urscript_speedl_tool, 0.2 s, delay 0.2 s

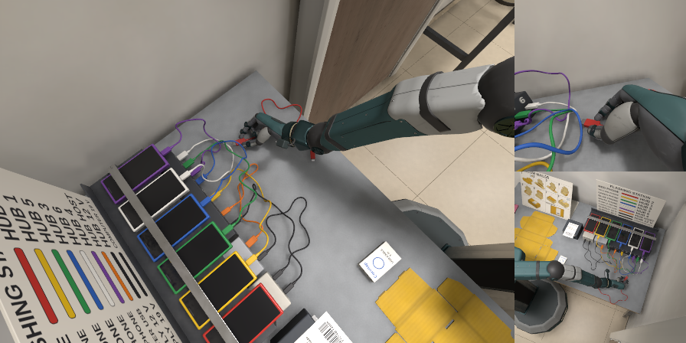R -73 708 327, -75 61 -25, -32 -1 95, 4, tips 17 34 124, 16 60 125, 7 45 65. Base. Camera 719, -5 95 31, 100 5 0

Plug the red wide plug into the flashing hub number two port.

speedl(in_tool([-0.003, 0.001, 0.001, -0.05, 0.14, 0.01]), a=5)
rq_move(255)
set_thumb([0.000, 0.000, 0.000])
set_index([0.000, 0.000, 0.000])
set_middle([0.000, 0.000, 0.000])
set_base([0.000, 0.000, 0.00])
